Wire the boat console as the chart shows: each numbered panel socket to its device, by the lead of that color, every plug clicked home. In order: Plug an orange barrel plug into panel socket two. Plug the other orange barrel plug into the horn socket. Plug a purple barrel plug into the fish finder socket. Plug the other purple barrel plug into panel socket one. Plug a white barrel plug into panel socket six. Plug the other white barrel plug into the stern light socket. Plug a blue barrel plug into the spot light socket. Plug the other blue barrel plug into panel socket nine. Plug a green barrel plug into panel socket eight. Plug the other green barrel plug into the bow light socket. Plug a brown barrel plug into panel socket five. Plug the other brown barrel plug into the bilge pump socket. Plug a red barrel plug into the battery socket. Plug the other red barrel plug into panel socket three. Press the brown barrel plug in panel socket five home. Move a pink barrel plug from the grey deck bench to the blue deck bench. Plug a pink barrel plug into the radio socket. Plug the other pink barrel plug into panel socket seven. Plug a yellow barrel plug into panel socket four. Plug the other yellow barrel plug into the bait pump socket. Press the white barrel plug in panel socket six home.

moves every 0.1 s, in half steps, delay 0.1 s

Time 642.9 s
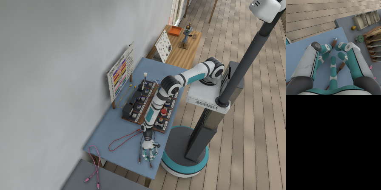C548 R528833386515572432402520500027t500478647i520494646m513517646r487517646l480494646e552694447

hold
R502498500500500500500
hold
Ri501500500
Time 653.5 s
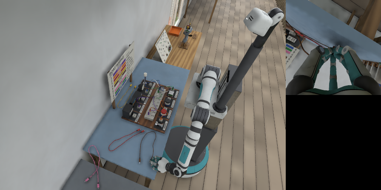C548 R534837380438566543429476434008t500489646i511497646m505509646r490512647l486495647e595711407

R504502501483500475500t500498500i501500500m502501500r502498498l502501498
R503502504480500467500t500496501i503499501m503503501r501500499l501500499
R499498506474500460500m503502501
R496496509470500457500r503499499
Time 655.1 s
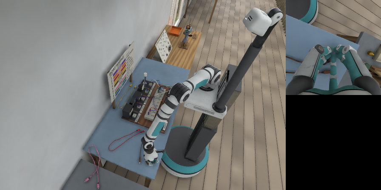C548 R534834380525595483422509439012t500485647i514496647m509511647r492511647l487496646e564693431

R500500502497500496500
R502500502503500508500
R500500502509500517500
R500500502514500520500
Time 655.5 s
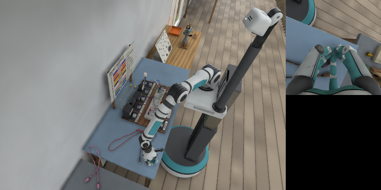C548 R534835380529594480422511438012t500485647i514496647m509511647r492511647l487496646e563695432

R502500502516500521500
R500500502511500516500
R502500502505500507500
hold
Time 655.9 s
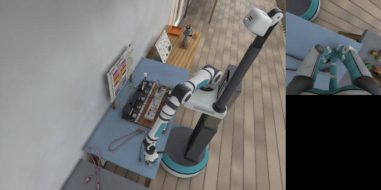C548 R533836380516598489421506439012t500485647i514496647m509511647r492511647l487496646e567691429

hold
Rt500499500i502499500m501502500r499502500l498499500
R502496502t500495500i505498500m503504500r497505500l495498500
Rt500493500i507498500m504506500r496506500l493498500
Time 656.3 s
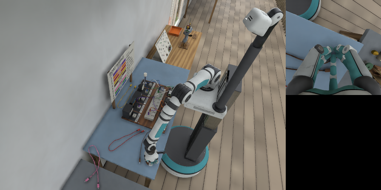C548 R533836380515598490421506439016t500484647i515495647m509513646r491513647l485495646e567691428

hold
Ri503499500
hold
hold
R502494502
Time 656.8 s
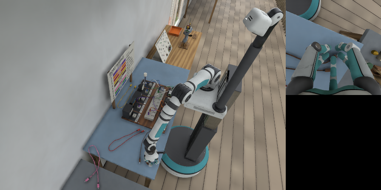C548 R533836381515598490421506439027t500478647i520494646m513517647r488517647l480493646e567691428

R502490502
R500484502
R500480502
R502474500
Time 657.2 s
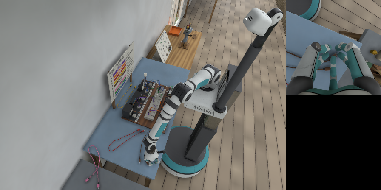C548 R533834381515598490421506439027t500478647i520493646m513518647r488517647l479493646e567690429

R502468502
R502466502
R502470502
R502480500
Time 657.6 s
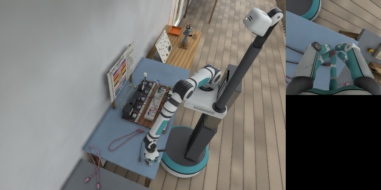C548 R533826381515598490421506439027t500478647i520493646m513518647r488517647l479493646e568683430

hold
hold
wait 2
R484500515491516494500
R469502528483532485500
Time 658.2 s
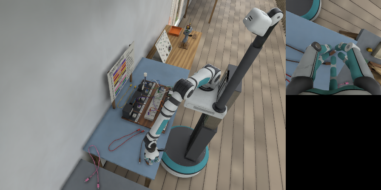C548 R533826380515598490421506439027t500478647i520493646m513518647r488517647l479493646e568682430

R463502533480536481500
R467502530478538482500
R469504528477540484500
R471502528475538486500
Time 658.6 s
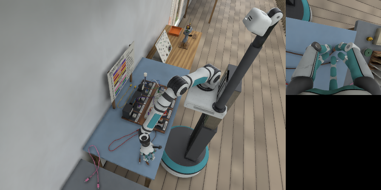C548 R525827386523592469407511464027t500478647i520493646m513518647r488517647l479493646e558685441

R472502527475538486500
R472504527475540486500
R472504527476540490500
R472504527476542492500
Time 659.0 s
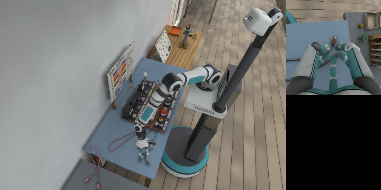C548 R518828391519582446402517491027t500478647i520493646m513518647r488517647l479493646e552688450

R471508530477542494500
R471516530479542496500
R476524525484532499500
R485530517490522500500
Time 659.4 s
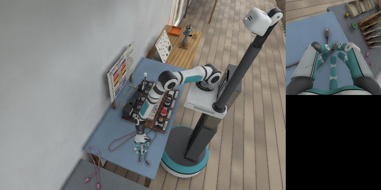C548 R511830396505573431404521515027t500478647i520493646m513518647r488517647l479493646e549692456

R493518507
R500504502
hold
hold
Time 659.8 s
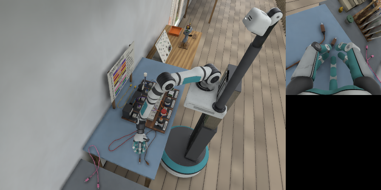C548 R509834398499569428405522524027t500478647i520493646m513518647r488517647l479493646e548696458

hold
hold
R504498499
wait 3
R503502481500502500500t500498500i502499500m501501500r499502500l498499500
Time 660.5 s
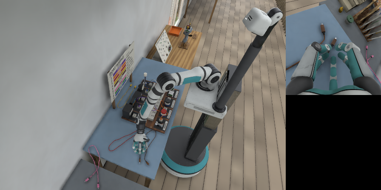C548 R509834398499570428405522524027t500478647i520493646m513518647r488517647l479493646e548696458

R505506460
R505514452m501501500
R504520457i501500500
R503520473
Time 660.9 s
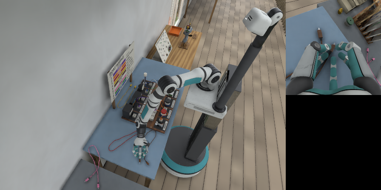C548 R509837389498570428406523524031t500476647i522493646m514519647r487519647l478493646e550701452

R502516489t500503500i499501500m499499500r501498500l501501500
R502510500t500506500i495502500m497496500r503495500l505502500
R502506502t500509500i492503500m495493500r505492500l508503500
R502504502t500506500i490503500m494491500r503496500l509503501
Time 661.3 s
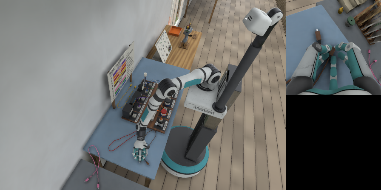C548 R509840387498570428406523524020t500482647i518494647m511515647r490515647l483494646e550704451

R502502502t500506500i495501500m497495500r503495500l501501501
Rt500503499i497501499m498497499r500498499l500501499
R502500502t500503498i496501497m497497497r502495497l504503497
R503500504t500505496i493502495m495494495r504492495l508504495
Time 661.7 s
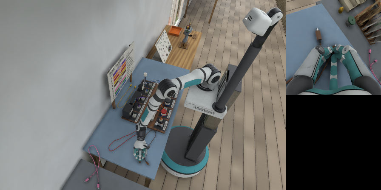C548 R509841387498570428406522524011t500487647i513496646m508510647r493513647l486494646e550705451

R503498504t500504497i494502496m496495496
R503496504t500501499i498501499m499498499r501496498l503503498
Rt500503499i496502498m497496498r503493497l506504497
Rt500503499
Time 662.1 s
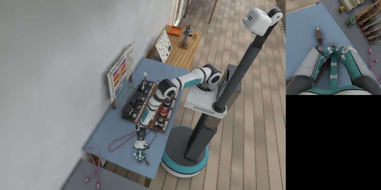C548 R509841388498570428406522524007t500489645i511496645m507509645r494512646l488494645e550705451

hold
hold
R502494502
R502492502
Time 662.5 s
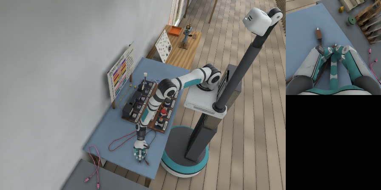C548 R509841388498570428406522524007t500489645i511496645m506508645r494511646l488494646e550704451

R502486502
R502482502500498500500
R496478503506486497500
R491478504515472493500
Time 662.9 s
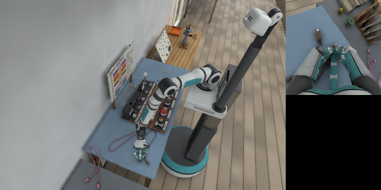C548 R509838388500570429405523523007t500489645i511496645m506508645r494511646l488494646e550702452

R487478506526464495500
R489482506532464498500
R491482504537464503500
R494482503542466509500
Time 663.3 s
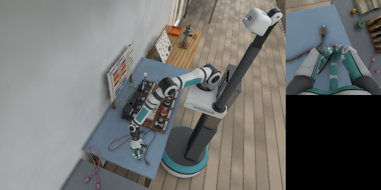C548 R507834390519584450402522500007t500489645i511496645m506508645r494511646l488494646e551701449

R498482500549468513500
R502484500552468519500
R506486497553468523500
R509490496552470527500
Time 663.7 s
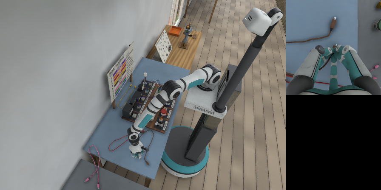C548 R506832391516597484402514484007t500489645i511496645m506508645r494511646l488494646e555698442

R513494494551472533500
R517496493550472538500
R521502494546470540500
R524506498542468543500
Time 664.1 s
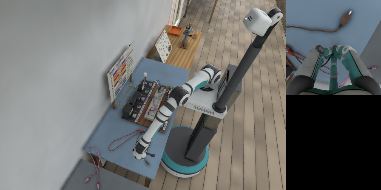C548 R507832391490597521406498466007t500489645i511496645m506508645r494511646l488494646e565698429

R526510499537464546500
R526512497530464543500
R518510499517476527500
R508504501506492511500t500504498i495502497m497496497r503493496l507504496
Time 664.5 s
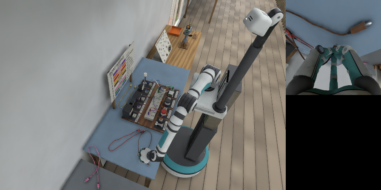C548 R511834391453581536422481441007t500489645i511496645m506508645r494511646l488494646e577702418

Rt500503498l506504496
hold
hold
hold
